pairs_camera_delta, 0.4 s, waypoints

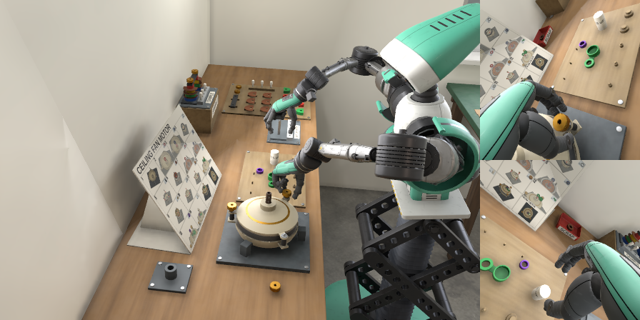R 144 -106 1672, -3 86 51, -99 -8 6, 51, tips 15 14 124, 23 80 125, 6 80 125, -10 40 66, -22 39 60. L 147 95 1436, -2 86 51, 67 39 -63, 34, tips 15 -22 124, 24 -72 126, 7 -72 125, -10 -41 66, -22 -40 59. Base. Camera 926, 3 -85 -52

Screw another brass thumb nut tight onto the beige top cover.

R: position x=-1 y=+0 z=+0 rotation rx=+0.0 ry=+0.0 rz=+0.0 grip=-1 thumb thumb_x=+0 thumb_y=+1 thumb_z=+0 index index_x=+0 index_y=+0 index_z=+0 middle middle_x=+0 middle_y=-1 middle_z=+0 ring ring_x=+0 ring_y=+0 ring_z=-1 little little_x=+0 little_y=+0 little_z=+0 | L: position x=-3 y=-2 z=+1 rotation rx=+1.6 ry=-36.4 rz=-21.3 grip=+1 thumb thumb_x=+0 thumb_y=+0 thumb_z=+0 middle middle_x=+0 middle_y=+0 middle_z=-1 ring ring_x=+0 ring_y=+0 ring_z=+0 little little_x=+0 little_y=+0 little_z=+0 | base forward=+0 left=+1 turn_left=+0.0
